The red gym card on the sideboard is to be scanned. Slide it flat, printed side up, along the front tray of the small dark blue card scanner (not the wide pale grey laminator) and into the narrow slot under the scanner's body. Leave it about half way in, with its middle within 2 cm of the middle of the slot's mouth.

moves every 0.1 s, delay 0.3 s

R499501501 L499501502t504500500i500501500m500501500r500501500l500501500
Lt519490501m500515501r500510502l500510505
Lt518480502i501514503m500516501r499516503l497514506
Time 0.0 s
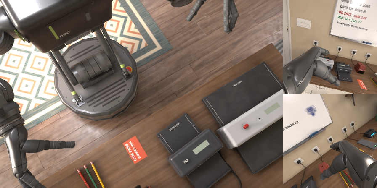C575 R454648247586544472472494404096t515488623i521606624m504606625r487607622l472604602e354670270 L549661348472553420420533549096t515512623i521394624m504394625r487393622l472396602e540720422

Lt514465502i502516503m499514501r498516502l496514506
Lt508466500i501516503m499512501r499516501l499514504
Lt506474498i500516501m500512501r500516500l501511502
R499500502 Lt506487497i499516500m500512500r501516499
Lt507495497i499516499m500512499r501514498l501505500
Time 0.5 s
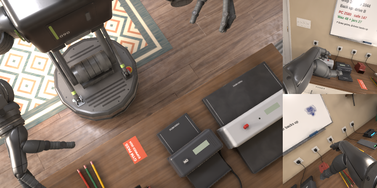C575 R454648247586544472472494404096t515488623i521606624m504606625r487607622l472604602e354671270 L549661348472552420420533549059t535485626i523409627m503411627r486411624l468411609e540720422

Lt508498498i499514498m500512499r501509498l501505500
Lt508499498i499511498m501511499l501505500
Lt508499498m501509499l501505499
Lt508499497l501504499
Lt508499497l501504499
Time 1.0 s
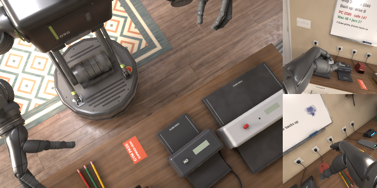C575 R454648247586544472472494404096t515488623i521606624m504606625r487607622l472604602e354671270 L549661348472553420420533549018t547466622i521434627m503431626r487432622l471424611e540720422

Lt508500497
Lt508500497
Lt508499496
L500503494500501499500t508499496
L501509482501501498500t507499496
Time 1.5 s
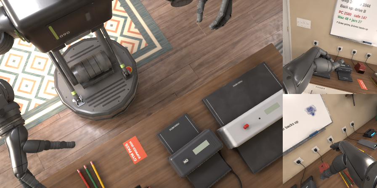C575 R454648247586544472472494404096t515488623i521606624m504606625r487607622l472604602e354671270 L549661348472553420420533549011t560464618i521438626m504438625r487433622l472430609e540720422

L500516468503502497500t507499496
L497521458504502496500t507498495
L493524453504502494500t507498495
L489526452503502492500t507498495e508499481
L484527454503502490500t507498495e506502475
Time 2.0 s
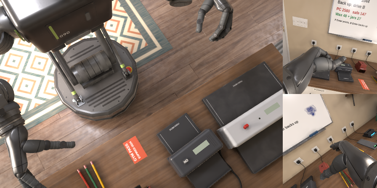C575 R454648247586544472472494404096t515488623i521606624m504606625r487607622l472604602e354671270 L550665338472556422422534553009t572463611i521438626m504438625r487433622l472430609e540721422

L480528455503501489500t506498495
L475529457504500488500t506498494
L471529459504500488500t506498494
L467529461503500487500t506498494
L465529463503500486500t505497494
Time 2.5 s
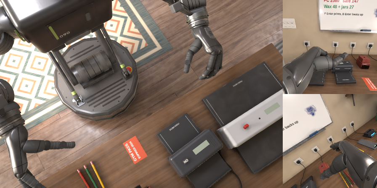C575 R454648247586544472472494404096t515488623i521606624m504606625r487607622l472604602e354671270 L543679313479565427430542558006t583459603i521438626m504438625r487433622l472430609e542721415

L462529465503500485500t505497494
L460528468503500485500t505497494
L458529470502499484500t505497493
L457530472502498484500t505497493
L455531473502497484500l501500500
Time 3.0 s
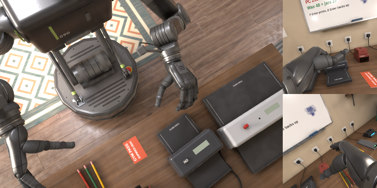C575 R454648247586544472472494404096t515488623i521606624m504606625r487607622l472604602e354671270 L526695293496573431441554561002t592455593i521438626m504438625r487433622l473430609e536728397

L455530474501497484500e465511476
L455531475500496483500t500499499l502499500e477504476
L456532475499495483500e482500474
L463528479498495485500e482500476
L473521486498496489500
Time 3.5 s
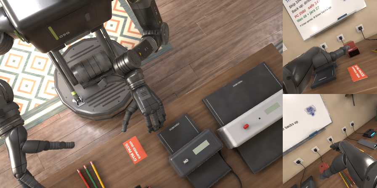C575 R454648247586544472472494404096t515488623i521606624m504606625r487607622l472604602e354671270 L504710278520573434456567560000t598452585i521438626m504438625r487433622l473430609e516737384

L484512493499498493500
L493506498
hold
hold
hold
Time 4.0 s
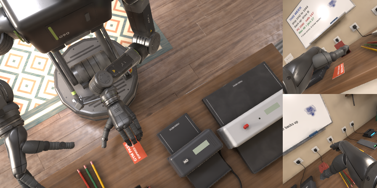C575 R454648247586544472472494404096t515488623i521606624m504606625r487607622l472604602e354671270 L490720269539565435467576556000t598451584i521438626m504438625r487433622l473430609e506739377

hold
hold
hold
L500501503
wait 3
L501520496500500499500
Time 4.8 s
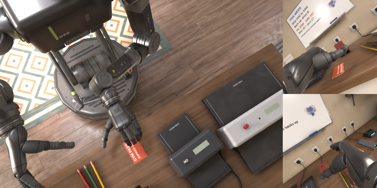C575 R454648247586544472472494404096t515488623i521606624m504606625r487607622l472604602e354671270 L490720269539565435467576556000t598451584i521438626m504438625r487433622l473430609e506739377

L503537491500500498500
L503535493e505498498
L501518498
L500507501
hold
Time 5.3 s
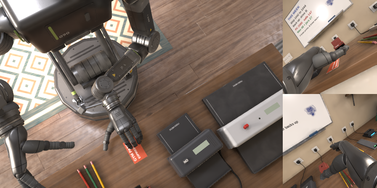C575 R454648247586544472472494404096t515488623i521606624m504606625r487607622l472604602e354671270 L491730267540565435468576556000t598451584i521438626m504438625r487433622l473429609e505739378

Li500500499
Li501501499m499502499
Li501502499m499503499
L498502504m499504498
L495502509i500503500m500505498
L491502515i499503500m501506498
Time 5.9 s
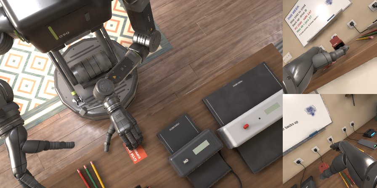C575 R454648247586544472472494404096t515488623i521606624m504606625r487607622l472604602e354671270 L491732267540564435468576556000t598451584i521437625m504437626r487433622l473429609e506739379

L488502521i498502500m502506498
L485503525
L484503527m502505499
L486503523i500500499e498502507
L491503517m500504499e500500502
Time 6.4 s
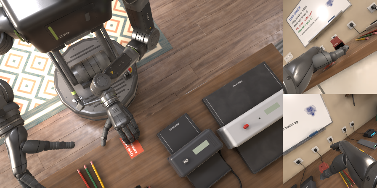C575 R454648247586544472472494404096t515488623i521606624m504606625r487607622l472604602e354671270 L488732273540564435468577556000t598451584i520439625m504438625r487433622l473429609e505740383

L494501510498500499500i502499500m498504499e502499499
L497496506494500497500m497504498e504499497
L498494504491500495500i501499501e507498495
L499494504489500494500m499499500
L499498504488500493500i499500500m500497501
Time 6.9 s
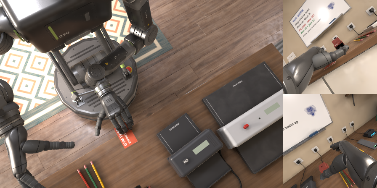C575 R454648247586544472472494404096t515488623i521606624m504606625r487607622l472604602e354671270 L483732281541562433469578554000t598451584i521438625m504440625r487433622l473429609e503742389

L499502504487500493500m501497501
L499503503490500495500m501498501
L499502502495500497500
hold
hold
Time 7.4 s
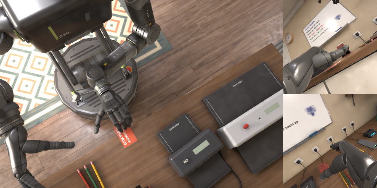C575 R454648247586544472472494404096t515488623i521606624m504606625r487607622l472604602e354671270 L482730282546543422478590537000t598451584i521438625m504439625r487433622l473429609e506741390

Lt494507510i500497500m500495500r500499499l499495500
Lt476515526i500503498m500498499l499500500
Lt449541536i500496500m500496500r500499500l499498500
L500500501500501500500t425535527l500499500
Lt442524512
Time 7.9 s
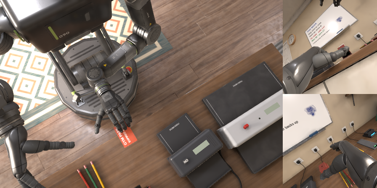C575 R454648247586544472472494404096t515488623i521606624m504606625r487607622l472604602e354671270 L482730282547540422480592535004t594456591i521436625m504436625r487433621l473427609e506741390

Lm500499500
L499501501t492500499
Lt498493500l501503500
Lt499488500
Lt500485500l500503500
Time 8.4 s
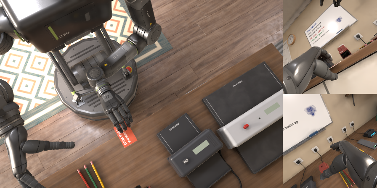C575 R454648247586544472472494404096t515488623i521606624m504606625r487607622l472604602e354671270 L482729282547540421480591535046t516495625i521433625m504433625r487432622l472426609e507741390

Lt500488500
Lt501484497i500508498m500504499
Lt500490500i501507500m500508501
Lt500491500i500513496m501514494
Li500514495m501514493
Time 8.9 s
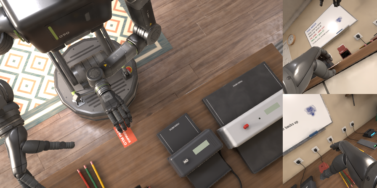C575 R454648247586544472472494404096t515488623i521606624m504606625r487607622l472604602e354671270 L482729282547540421480591535029t515477625i521433625m504433625r487432622l472430609e507741390

Li499514494m501514492
Li499509496
hold
Lt500498500i500505498
Lt500496500i500506497m500502498
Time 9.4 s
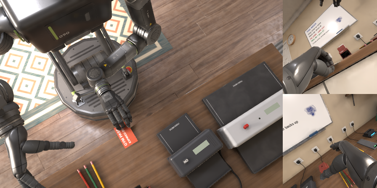C575 R454648247586544472472494404096t515488623i521606624m504606625r487607622l472604602e354671270 L482729282547540421480591535000t515467624i521454619m505453617r487432622l472430609e507741390

Lt501494500i499507497m500502498
Lt501492499m500503498
Lt501490498
Lt501487496i497505496
hold
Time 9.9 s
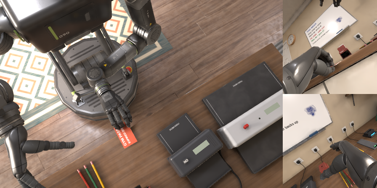C575 R454648247586544472472494404096t515488623i521606624m504606625r487607622l472604602e354671270 L482729282547540421480592535000t515469626i522457618m505456615r487432622l472430609e507741390

L500500502
L502493502t500497499i499500500m500499501
L505485502t500496498i499500499
L517477504500499500500t500495497
L530473506500498500500t500493497
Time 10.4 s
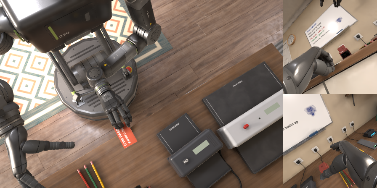C575 R454648247586544472472494404096t515488623i521606624m504606625r487607622l472604602e354671270 L482729282547540421480592535000t515467625i522457618m506456616r487432622l472430609e507741390

L541478507500497500500t501492497i499502499m499501500e529491500
L546486507500497500500t501491498m499502499
L549493508499497500500
L549498508499497500500
L549502508500497500500e532484511
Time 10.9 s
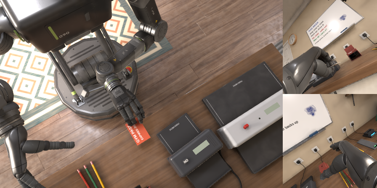C575 R454648247586544472472494404096t515488623i521606624m504606625r487607622l472604602e354671270 L496718283549541423479591535000t515467624i520456618m505454617r487432622l472430609e513739392

L547505508500497500500e531483510
L538506507
L526506505
L512503503
hold
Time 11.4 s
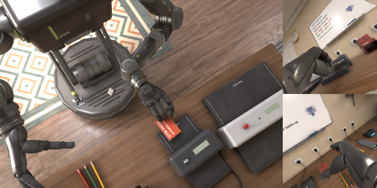C575 R454648247586544472472494404096t515488623i521606624m504606625r487607622l472604602e354670270 L521718287552541425477591533000t515466624i520456618m505455617r487432622l472430609e530732400

L499501502
hold
hold
hold
hold
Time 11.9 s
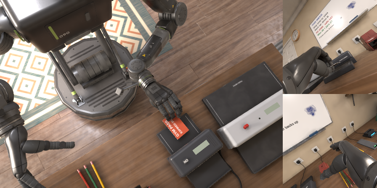C575 R454648247586544472472494404096t515488623i521606624m504606625r487607622l472604602e354671270 L526719287552541425477591533000t515466624i520456618m505455617r487432622l472430609e533730403

L499501501
hold
hold
hold
L501501498505503503500
L503501494510505507500
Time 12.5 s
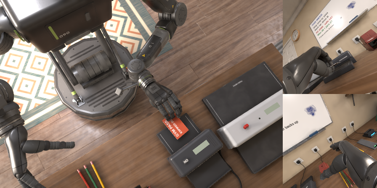C575 R454648247586544472472494404096t515488623i521606624m504606625r487607622l472604602e354671270 L526719287553541425477591533000t515466624i520456618m505455617r487432622l472430609e533730403

L507501491512504508500
L508502489513501508500
L508502488510500506500
L507501489506500504500
L507502491
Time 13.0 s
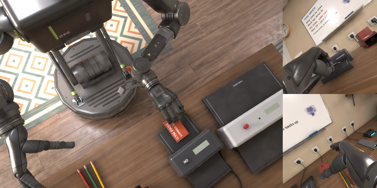C575 R454648247586544472472494404096t515488623i521606624m504606625r487607622l472604602e354671270 L528720284545555430471584546000t515466624i520456618m505455617r487432622l472430609e536728402

L507501493501500501500t500499501i500502500e505495485
L504501496i500503500m500503498e505496487
L502501498i500504499m500503497
Lt501495499i500504498
Lt501492498i500504497
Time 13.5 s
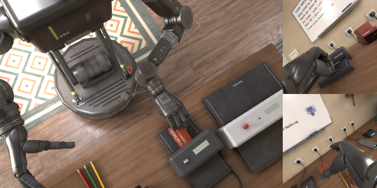C575 R454648247586544472472494404096t515488623i521606624m504606625r487607622l472604602e354671270 L531720279542563434466578553000t515468625i520456618m505455617r487432622l472430609e538726396

Lt502489496i499504496m500501500
hold
Lt500498499i499500500m500499502
Lt499503501i501487506m499487508
Lt499504501i501486507
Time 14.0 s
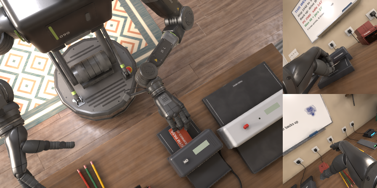C575 R454648247586544472472494404096t515488623i521606624m504606625r487607622l472604602e354671270 L532720278542563434466578553000t515467625i520457618m505457615r487432622l472430609e539726395

Li503486506m499486507
Lt500499500i503488503m500488504
Lt501496499i502492501m500492502
Lt501495499i500497500m500497500
Li499500500
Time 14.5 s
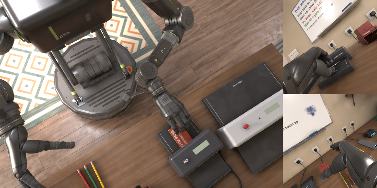C575 R454648247586544472472494404096t515488623i521606624m504606625r487607622l472604602e354671270 L532721278542563435466578553014t515470625i521441625m504441624r487432622l472430609e539726395

Lt500499500
Li499500500
hold
hold
L498502505
L497503509500499500500
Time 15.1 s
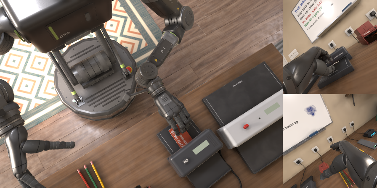C575 R454648247586544472472494404096t515488623i521606624m504606625r487607622l472604602e354671270 L532721278542563434466578553015t515466625i521436625m504436625r487432622l472430609e539726395

L495503512500498500500
L494502512500497500500
L494501511500497500500
L495502510
L497503506
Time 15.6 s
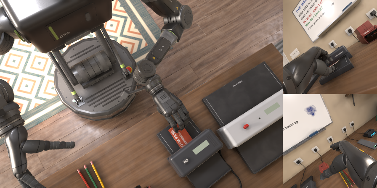C575 R454648247586544472472494404096t515488623i521606624m504606625r487607622l472604602e354671270 L530721281543563435465578552015t515466625i521436625m504436625r487432622l472430609e538726397

L499503503
L501503500
L502502498
L504501495
L505501493t499503500
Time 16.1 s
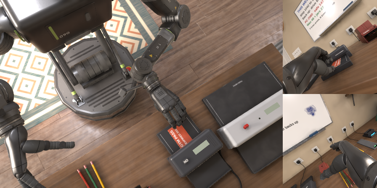C575 R454648247586544472472494404096t515488623i521606624m504606625r487607622l472604602e354671270 L529722284544563436464578552015t516466624i521436625m504436625r487432622l472430609e536728398

L506501492t499504500
L506501492
L506501493t499504500
L505502495t499502501e503496487
L503501497t499501501e503497488
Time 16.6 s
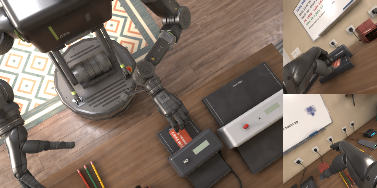C575 R454648247586544472472494404096t515488623i521606624m504606625r487607622l472604602e354671270 L532722281544563436464577552015t515466624i521436625m504436625r487432622l472430609e536728396

L502501498t499500501e501498489
Lt500499501e500499490
L500501501
hold
Lt500502500
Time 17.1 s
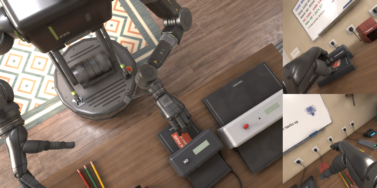C575 R454648247586544472472494404096t515488623i521606624m504606625r487607622l472604602e354671270 L533722278544563436464577552014t514465624i521436625m504436625r487432622l472430609e537727394

Lt500504499
L498497503t501511500i500498500m500497501r500501500l500501500
L496489507499500499500t501518500i500492500m500492501r500495500l500495500
L491478515t501524499i500487500m500487500r500489500l500490500
L483468524t500520499i500484500m500484500r500488500l501488500
L477464532t500515500i500483500m500483500r500486500l500485499e502498495
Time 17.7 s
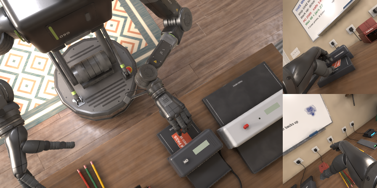C575 R454648247586544472472494404096t515488623i521606624m504606625r487607622l472604602e354671270 L533721278544563436464578552021t515470624i521434625m504434625r487432622l472430610e537727394

L474465536499500499500t499513501i500483500m500483500r500484500l500485497e500499494
L476471534r500487500e498501494
L480480528t500504500l500495498e496502493
L486488518e497501493
L493495509l500499500e500499493
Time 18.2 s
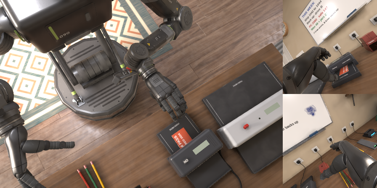C575 R454648247586544472472494404096t515488623i521606624m504606625r487607622l472604602e354671270 L524704292545561435465579550075t515499624i521408626m504408626r487410622l472408608e538727395

Le502498494
hold
hold
L499501501
hold
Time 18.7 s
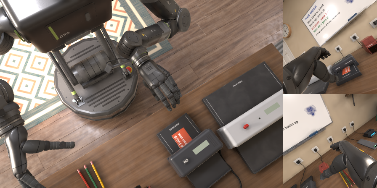C575 R454648247586544472472494404096t515488623i521606624m504606625r487607622l472604602e354671270 L519700299545562435465579550080t515500624i521406626m504405625r487405622l472404607e536728395

hold
hold
hold
hold
hold
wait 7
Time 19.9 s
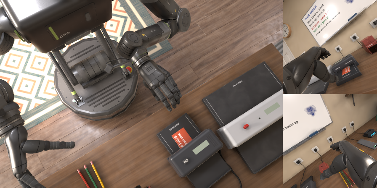C575 R454648247586544472472494404096t515488623i521606624m504606625r487607622l472604602e354671270 L519700298545561435465579550080t515500624i521406626m504405625r487405622l472404607e536728395

done
